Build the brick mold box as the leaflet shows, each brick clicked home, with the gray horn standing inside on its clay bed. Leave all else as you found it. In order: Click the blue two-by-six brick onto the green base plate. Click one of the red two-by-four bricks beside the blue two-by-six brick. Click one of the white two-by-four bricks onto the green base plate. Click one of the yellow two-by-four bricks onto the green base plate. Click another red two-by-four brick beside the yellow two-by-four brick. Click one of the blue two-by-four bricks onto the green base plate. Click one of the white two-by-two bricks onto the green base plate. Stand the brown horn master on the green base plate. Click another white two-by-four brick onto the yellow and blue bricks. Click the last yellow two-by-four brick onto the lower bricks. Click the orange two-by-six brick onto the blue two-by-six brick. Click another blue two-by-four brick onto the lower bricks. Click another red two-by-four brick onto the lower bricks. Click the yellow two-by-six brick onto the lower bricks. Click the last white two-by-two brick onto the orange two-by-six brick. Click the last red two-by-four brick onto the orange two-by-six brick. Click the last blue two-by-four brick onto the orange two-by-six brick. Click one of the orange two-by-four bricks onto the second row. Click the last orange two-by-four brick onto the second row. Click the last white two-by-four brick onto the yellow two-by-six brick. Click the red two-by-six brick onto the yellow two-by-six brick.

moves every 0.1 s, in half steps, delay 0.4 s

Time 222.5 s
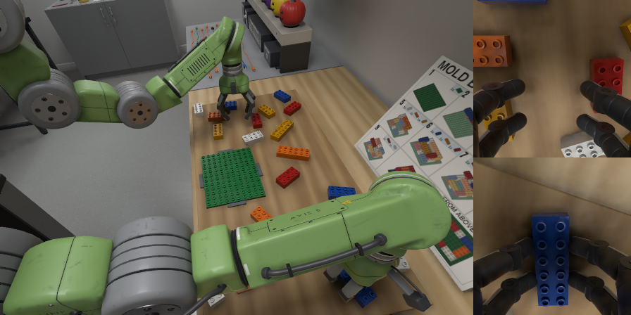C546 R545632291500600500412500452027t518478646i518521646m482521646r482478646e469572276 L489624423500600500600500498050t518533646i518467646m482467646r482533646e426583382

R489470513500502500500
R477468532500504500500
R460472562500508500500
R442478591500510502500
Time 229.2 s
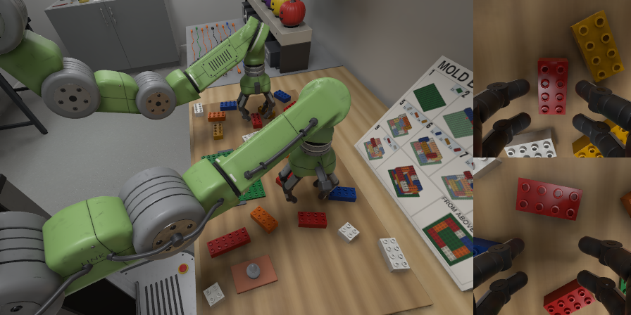C546 R533625336500600500401500490049t519467647i518532646m482532646r482467647e468571295 L505626423500600500599500511041t518529647i518471647m482471647r482529647e439579386

R576500425500504498500
R562498441500504498500 L498498499
R545498456
R526498473500502498500
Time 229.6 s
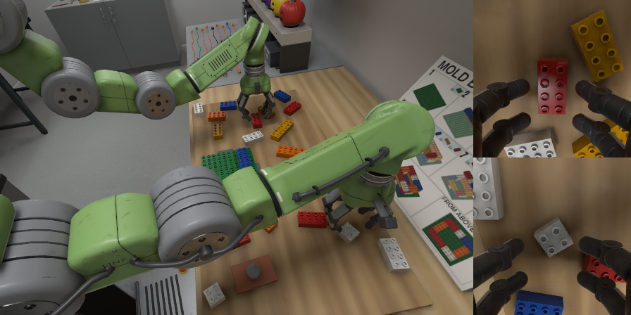C546 R554625317499600500400499494049t519468647i518532646m482532646r482467647e482566289 L505626422500600500599500511041t518529647i518471647m482471647r482529647e439579386

R513500486
hold
hold
hold
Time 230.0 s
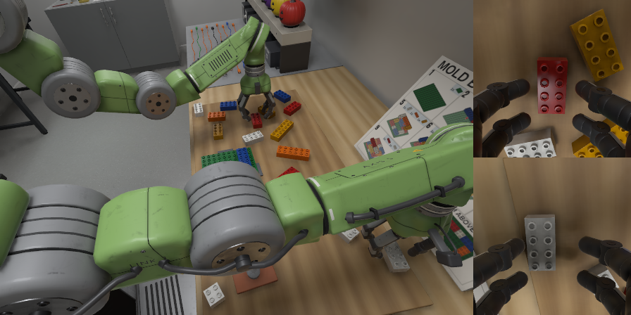C546 R568625304499600500400499496049t519467647i518532646m482532646r482467647e493559285 L505626422500600500599500511041t518529647i518471647m482471647r482529647e439579386

R498498499
R498498499
hold
R496498501
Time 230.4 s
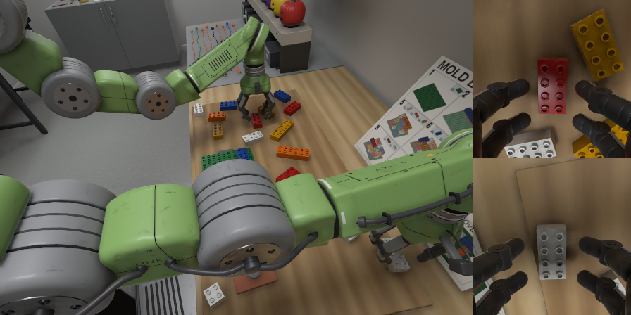C546 R570626302500600500400500497049t519467647i518532646m482532646r482467647e494558284 L505626422500600500599500511041t518529647i518471647m482471647r482529647e439579386

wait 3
L498506499
L498514499500498500500
L498524499
L498528499
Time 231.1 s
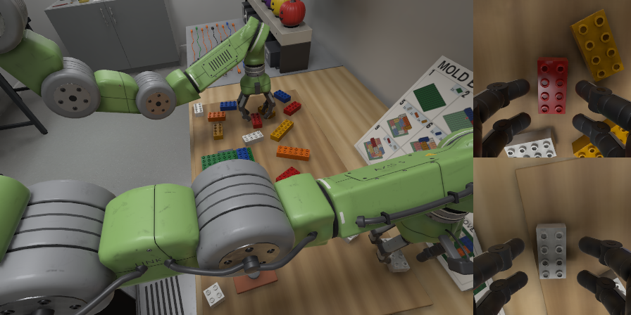C546 R570626302500600500400500497049t519467647i518532646m482532646r482467647e494558284 L505626422500600500599500511041t518529647i518471647m482471647r482529647e439579386

L498522499
L498510499
L498502500
hold
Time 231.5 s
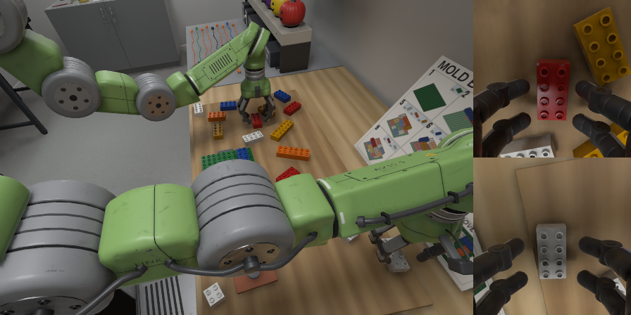C546 R570626302500600500400500497049t519467647i518532646m482532646r482467647e494558284 L505630422499600500599500512041t518529647i518471647m482471647r482529647e438581386

R496498499
L498498499
Lt500497500i500503500m500503500r500497500
Lt500491500i500508500m500508500r500492500
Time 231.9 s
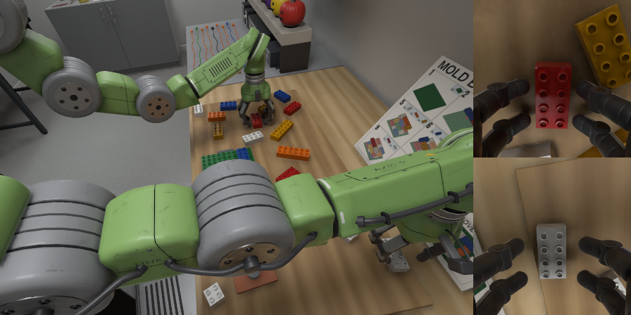C546 R570626302500600500400500497049t519467647i518532646m482532646r482467647e494558284 L505632422500600500599500512041t518529647i518471647m482471647r482529647e438582385

Lt500496499i500505499m500505499r500495499
Lt500485495i500522493m500522493r500478493
Lt500497500i500503500m500503500r500497500
Lt500494499i500508498m500508498r500492498
L498496499t500481493i500526489m500526489r500473489
L498486499t500469484i500543475m500543475r500457475
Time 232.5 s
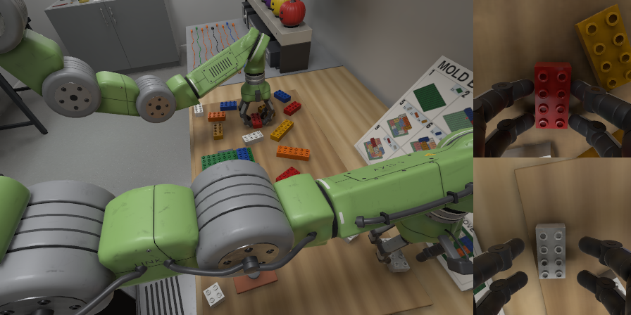C546 R569626302500600500400500497049t519467647i518532646m482532646r482467647e494559284 L505632422500600500599500512031t518523647i518476647m482476647r482524647e438582385

L497474497t500467481i500546471m500545471r500455471
L497462486t500468482i500545472m500545472r500456472
L495456470
L491466440t500469483r500457473
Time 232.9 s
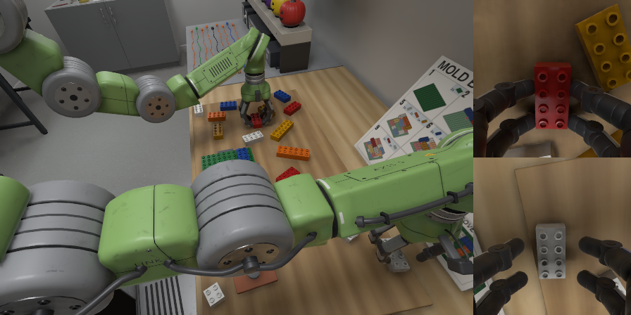C546 R569626302500600500400500497049t519467647i518532646m482532646r482467647e494559284 L505632422500600500599500512027t518521646i518478646m482479646r482521646e438582385

L490482410498498500500
L487492390
L487494382500498500500
L486496378500496500500
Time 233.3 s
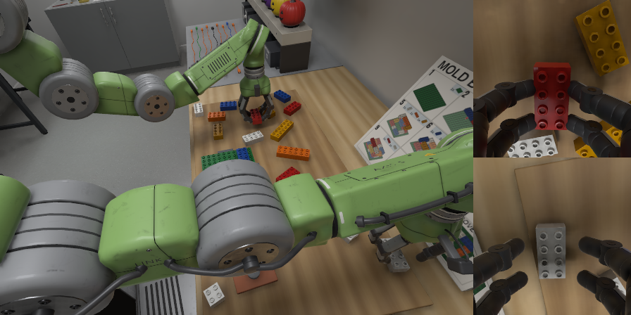C546 R569626302500600500400500497049t519467647i518532646m482532646r482467647e494559284 L505625419500600500599500512025t518519645i518479646m482479645r482520645e438580384

L484496376
L484498376499498502500
L486500378499498502500
L486500386498498500500
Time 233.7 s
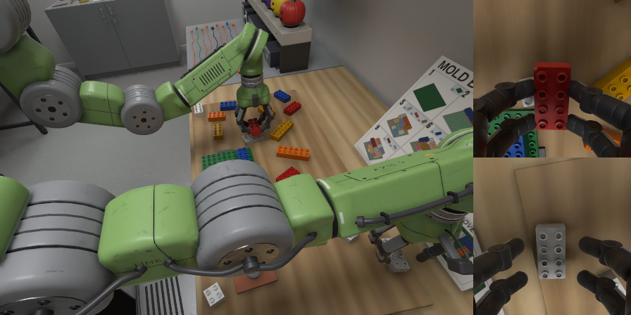C546 R569626302500600500400500497049t519467647i518532646m482532646r482467647e494559284 L502622398501600501599499513025t518519645i518479646m482479645r482520645e432583374

L487500398498498500500
L490498420498498500500
L491500440
L493504465
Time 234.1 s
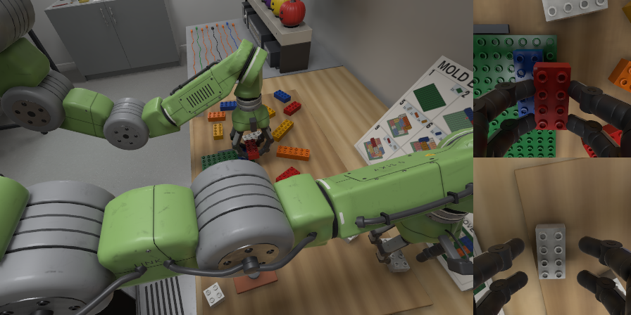C546 R569626302500600500400500497049t519467647i518532646m482532646r482467647e494559284 L500622372500600501599500516025t518519645i518479646m482479645r482520645e427585364

L496508483
L498506492
hold
hold
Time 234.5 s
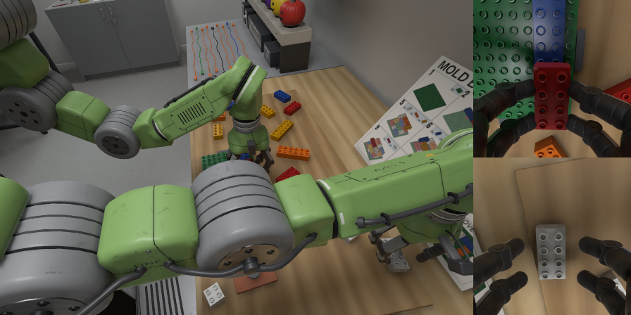C546 R569626302500600500400500497049t519467647i518532646m482532646r482467647e494559284 L498622355500600501599500517025t518519645i518479646m482479645r482520645e425586359

hold
hold
hold
L497500503
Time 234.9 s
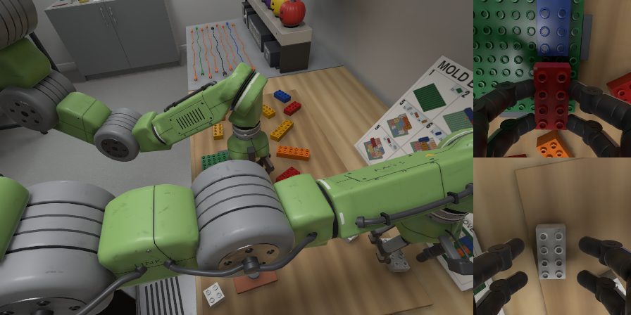C546 R569626302500600500400500497049t519467647i518532646m482532646r482467647e494559284 L497623352500600500599500517025t518519645i518479646m482479645r482520645e425587358

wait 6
L499514502
L499528504500500502500
L499528504e502508500
L497520503e496504501
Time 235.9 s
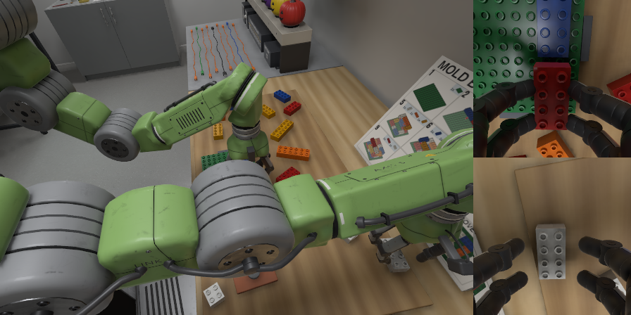C546 R569626302500600500400500497049t519467647i518532646m482532646r482467647e494559284 L497623352500600500599500517025t518519645i518479646m482479645r482520645e425587358

L496514501
L496510501
L498514500
L496524501
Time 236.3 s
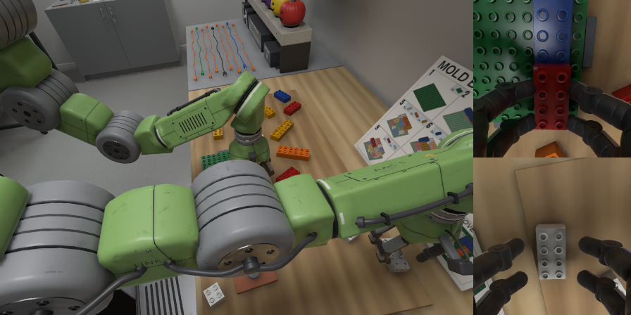C546 R569626302500600500400500497049t519467647i518532646m482532646r482467647e494558284 L498628353499600500599501517025t518519645i518479646m482479645r482520645e425589358

L494532501
L494538501
hold
hold
